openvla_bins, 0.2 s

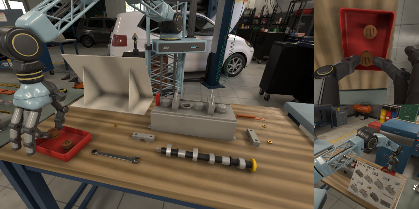R -368 85 531, -1 88 47, -32 44 -84, 26, tips 0 -27 175, 30 94 176, 0 23 177, -30 94 176. Base. Camera 394, 0 -88 -47

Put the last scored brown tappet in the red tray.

128 137 133 128 128 128 19 128 128 128 128 128 128 128 128 128 128 128 128 128 128 128
